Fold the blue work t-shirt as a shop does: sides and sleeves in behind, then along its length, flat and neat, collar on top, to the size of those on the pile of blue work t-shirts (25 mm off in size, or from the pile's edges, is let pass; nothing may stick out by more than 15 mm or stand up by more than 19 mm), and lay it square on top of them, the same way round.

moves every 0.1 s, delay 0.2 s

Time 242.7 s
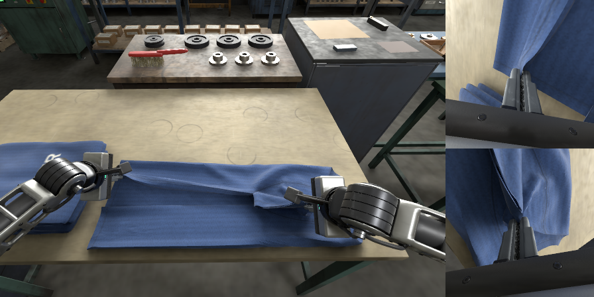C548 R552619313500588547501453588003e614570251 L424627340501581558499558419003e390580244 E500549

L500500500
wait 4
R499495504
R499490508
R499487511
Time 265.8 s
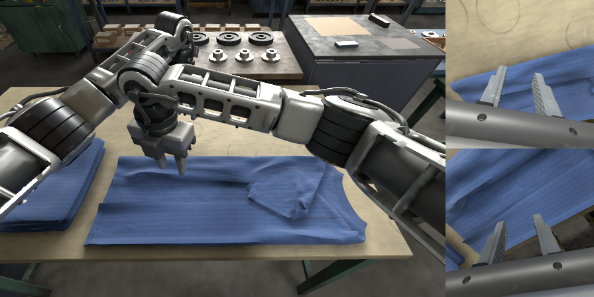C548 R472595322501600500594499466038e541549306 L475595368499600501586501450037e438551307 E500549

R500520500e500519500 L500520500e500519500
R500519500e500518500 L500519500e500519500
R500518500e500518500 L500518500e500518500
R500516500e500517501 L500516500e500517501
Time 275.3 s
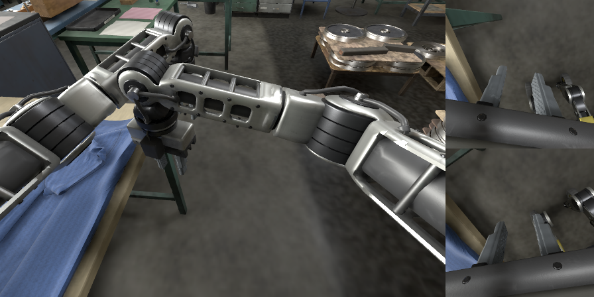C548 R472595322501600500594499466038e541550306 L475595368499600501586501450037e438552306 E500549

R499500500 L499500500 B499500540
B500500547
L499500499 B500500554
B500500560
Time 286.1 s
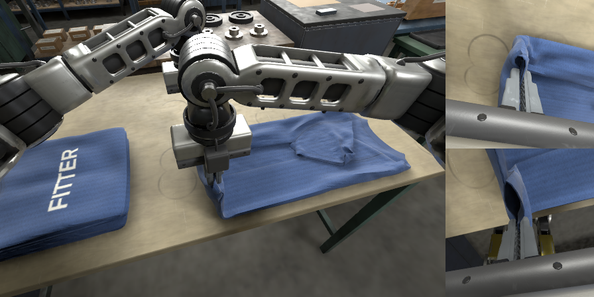C548 R497582308500600500597500524004e566538309 L485582355500600500597500525004e430544308 E500549

R525473507 L525473507
R523475506e522481493 L524475506
R521479505e519478492 L521478505
R519481505e517483492 L518481505
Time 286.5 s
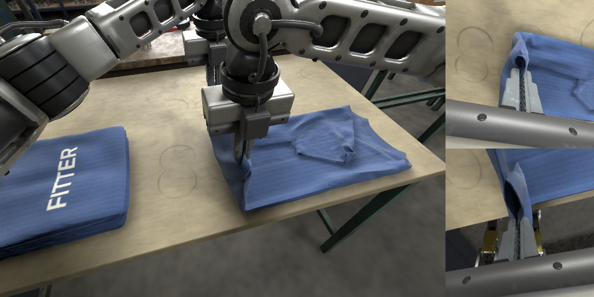C548 R508569311500600500597500524004e578528306 L496569358500600500597500524004e444534311 E500549

R516484504e514491493 L516484505
R512486504e513487493 L513485504
R507492502 L507492501
hold
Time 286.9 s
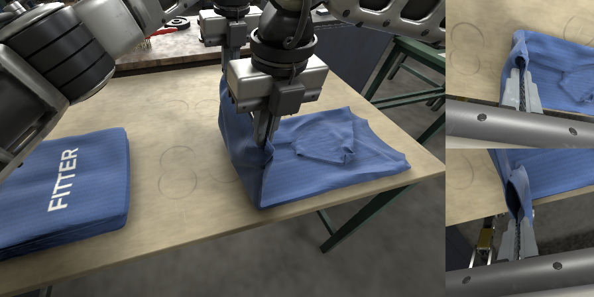C548 R516561312500600500597500524004e586521303 L504561360500600500597500524004e455526310 E500549

hold
hold
R500500500500500501500
hold
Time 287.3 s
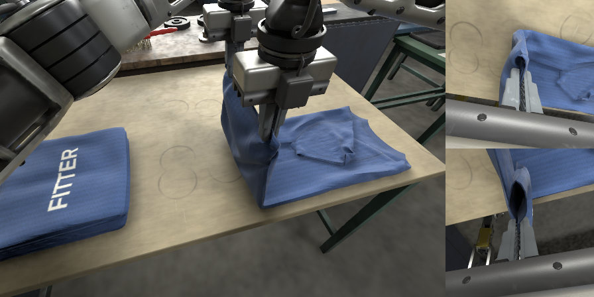C548 R517560313501600500597499524004e587518302 L505560360500600500597500524004e458524309 E500549

hold
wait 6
L499500501 B500500498
R499500500 B500500496
R498500500 L498500500 B500500495
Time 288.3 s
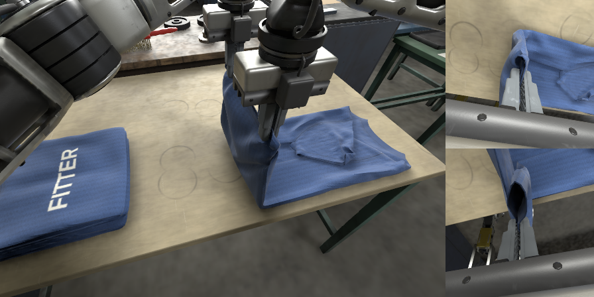C548 R517560313500600500597500524004e588518302 L505560360500600500597500524004e458524309 E500549

R498500500500499500500 L497500500500499500500 B500500494
R497500500 L495500500 B500500493
R496500501500499500500 L494500500500499500500 B500500491
R495500501500498500500 L493500500500498500500 B500500490
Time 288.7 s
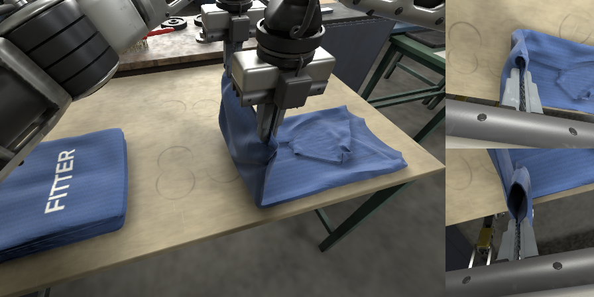C548 R517560313500600500597500525004e587518302 L504560361500600500597500525004e457524309 E500549

R495500501500498500500 L492500500 B500500489
R494500501500498500500 L491500500500498500500 B500500488
R493500501500498500500 L489500500500498500500 B500500486
R492500501500498500500 L489500500500498500500 B500500485
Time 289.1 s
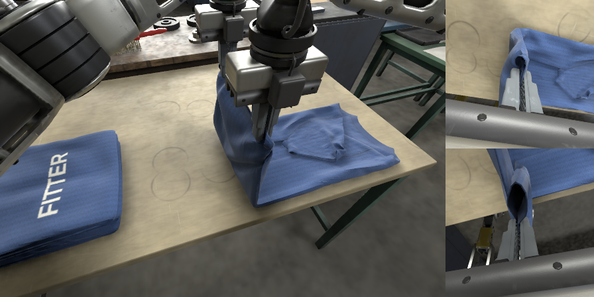C548 R515560313500600500596500527004e585518303 L501560361500600500596500527004e454525310 E500549

R492500501500497501500 L488500500499497500500 B500500484
R491500501500497501500 L486500500499497500500 B500500483
R490500501499497500500 L484500500500497500500 B500500482
R489500501499497500500 L484500499500497501500 B500500481
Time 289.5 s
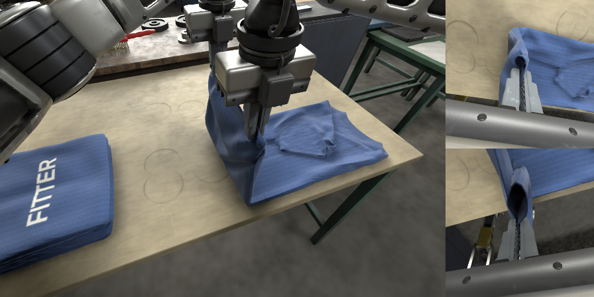C548 R511560314500600500595500531004e582518304 L496560361500600500595500531004e449526311 E500549

R489500501500496500500 L483500499500497501500 B500500480
R489500501500496500500 L482499499500496500500 B500500480
R487500500500496500500 L481499498500496500500 B500500479
R487500500500496500500 L481500498500496500500 B500500478
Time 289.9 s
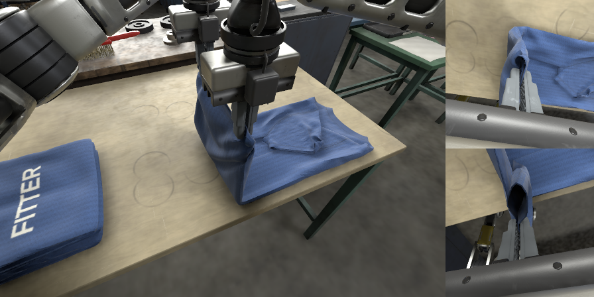C548 R507560314500600500593500536004e577518306 L489560360500600500594500535004e442527311 E500549

R487500501500496501500 L481501497500496500500 B500500478
R486500500500496501500 L480500497500496500500 B500500477
R486500500500496500500 L479500497500496500500 B500500476
R486499500500495500500 L479500496500495500500 B500500476
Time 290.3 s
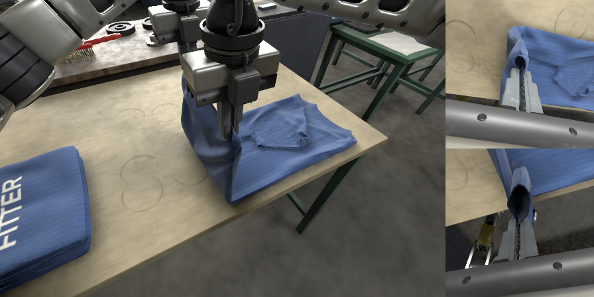C548 R501560315500600500591500541004e572518307 L481560359500600500591500541004e434529310 E500549

R486499500500495500500 L478500496499495500500 B500500476
R485500499500495500500 L477500495499495500500 B500500476
R484500498500496500500 L477500495500495500500 B500500476
R484500498500495500500 L478500495500496501500 B500500476
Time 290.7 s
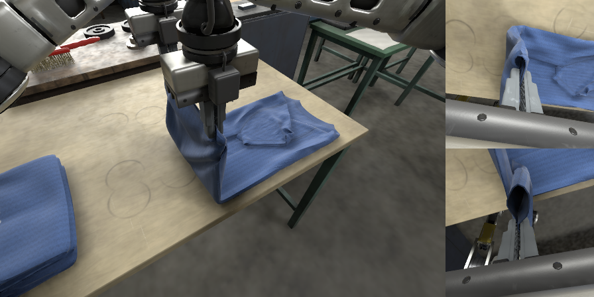C548 R495560315500600500588500548004e566517309 L471560358501600500588500548004e425531309 E500549

R485500499500495500500 L478500494500496501500 B500500476
R486500498500495501500 L478500493500495500500 B500500476
R485500497500495501500 L478500493500495500500 B500500476
R485500497500496500500 L478500493500495500500 B500500476
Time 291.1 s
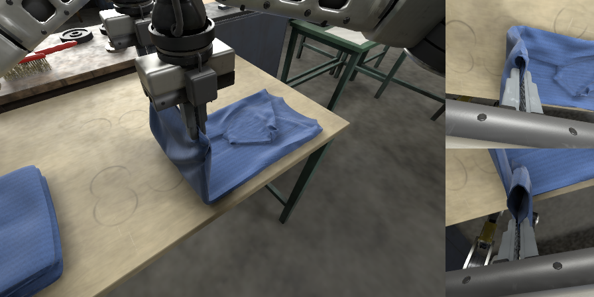C548 R488560314500600500584500554004e559517309 L461560356500600500584500554004e417532306 E500549

R485500497500496500500 L479500493500495500500 B500500477
R486500497500495500500 L479500492499496500500 B500500477
R486500497500495500500 L479500492499496500500 B500500478
R486500497500496500500 L480500492500495500500 B500500478
